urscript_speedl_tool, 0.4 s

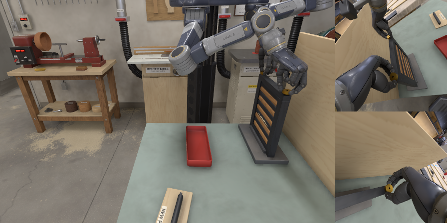R 402 265 639, 0 100 -1, 72 0 -70, 19, tips 15 28 124, 24 62 126, 6 61 126, -9 40 60, -21 40 54. L 418 267 861, 0 100 0, -20 0 98, 18, tips 14 -28 124, 24 -63 125, 7 -61 125, -10 -40 59, -21 -41 53. Base. Camera 578, -1 47 88, 100 3 0

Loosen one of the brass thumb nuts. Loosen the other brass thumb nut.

speedl(in_tool([0.001, -0.001, 0.000, 0.01, 0.00, -1.64]), a=5) # right
rq_move(243) # right
set_thumb([0.000, 0.006, -0.003]) # right
set_index([-0.002, -0.002, -0.002]) # right
set_middle([0.000, -0.002, -0.002]) # right
set_ring([-0.002, 0.003, -0.005]) # right
set_little([-0.001, 0.002, -0.003]) # right
speedl(in_tool([-0.002, 0.001, -0.001, -0.01, 0.01, -1.64]), a=5) # left
rq_move(245) # left
set_thumb([0.000, 0.000, 0.000]) # left
set_index([0.000, 0.000, 0.000]) # left
set_middle([0.000, 0.000, 0.000]) # left
set_ring([-0.002, -0.004, -0.003]) # left
set_little([0.000, -0.002, -0.004]) # left
set_base([0.000, 0.000, 0.000])
